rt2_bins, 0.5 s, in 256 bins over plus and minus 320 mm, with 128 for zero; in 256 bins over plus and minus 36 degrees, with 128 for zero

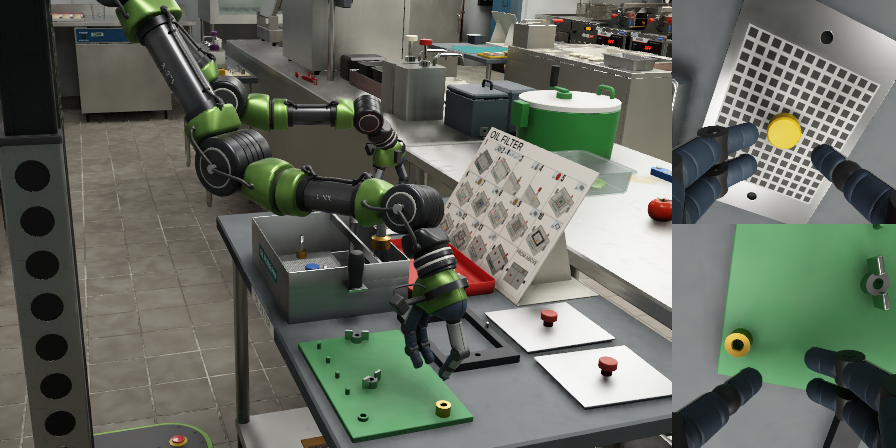R 457 -732 74, -1 2 -100, -31 95 2, 28, tips 0 -23 145, 12 22 146, -12 22 146. L 706 88 62, 0 0 -100, 96 27 0, 35, tips 0 27 146, 12 -25 146, -12 -25 146. Base. Camera -6 -1649 650, 30 90 -33, 95 -31 2

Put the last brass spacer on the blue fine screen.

0 129 119 123 127 127 125 197 128 128 128 128 128 128 128 128 128 128 128 128 128 128 128 184 128 128 128 128 128 128 128 128 128 128 128 128
